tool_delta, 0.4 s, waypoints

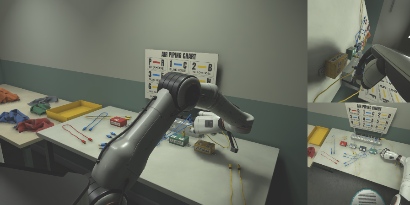R 265 492 1085, 15 49 86, -99 1 17, 0, tips 25 53 154, 27 80 156, 9 64 88, -14 61 79, -31 60 72. Base. Camera 596, 0 30 95, 100 -1 0

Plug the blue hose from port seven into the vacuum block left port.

R507501505500500500500t502506497i500494497m500499501r500500500l501500500 B500500500
